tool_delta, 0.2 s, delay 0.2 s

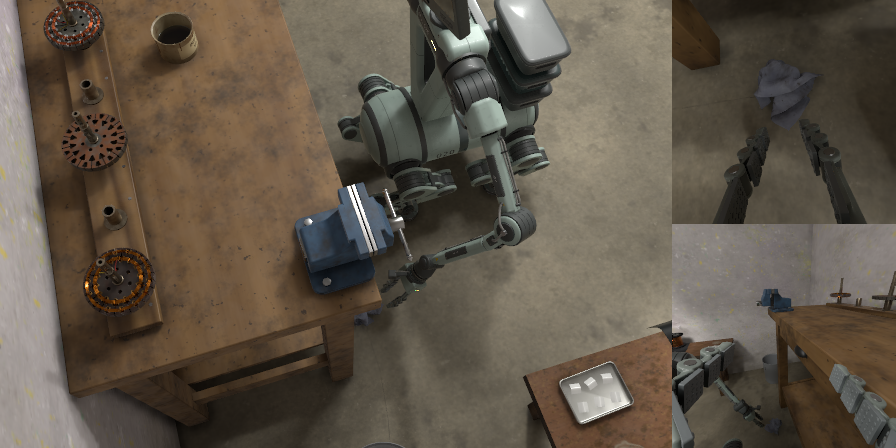R -56 1205 1162, 1 7 -100, -97 23 1, 116. L 132 2042 644, -48 86 -16, -33 0 95, 42. Camera 2126, -2 91 40, 100 2 0

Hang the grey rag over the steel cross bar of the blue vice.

R500500500 L500500508501500498496
